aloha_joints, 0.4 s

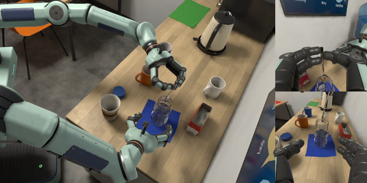R joints 12 41 -18 84 51 66 -51, 769 -306 161, 56 66 -50, 77 -64 1, 100, tips 0 -62 176, 15 61 178, -15 61 178. L joints -10 78 21 29 31 59 -20, 858 -224 278, 26 -96 -13, -97 -26 1, 1, tips 0 15 159, 15 -9 161, -15 -8 160. Torso joints 540. Camera 547 -678 941, 20 55 -81, 97 -20 11
[-0.166, 1.370, 0.371, 0.512, 0.536, 1.028, -0.343, 0.01, 0.000, 0.015, 0.159, 0.015, -0.009, 0.161, -0.015, -0.008, 0.160, 0.213, 0.711, -0.306, 1.465, 0.897, 1.144, -0.890, 0.66, 0.000, -0.062, 0.176, 0.015, 0.061, 0.178, -0.015, 0.061, 0.178, 0.540]

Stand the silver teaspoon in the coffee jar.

[-0.112, 1.436, 0.419, 0.565, 0.566, 0.987, -0.462, 0.00, 0.000, 0.010, 0.155, 0.015, -0.006, 0.159, -0.015, -0.007, 0.160, 0.212, 0.711, -0.305, 1.465, 0.896, 1.145, -0.890, 0.66, 0.000, -0.062, 0.176, 0.015, 0.060, 0.178, -0.015, 0.061, 0.178, 0.540]
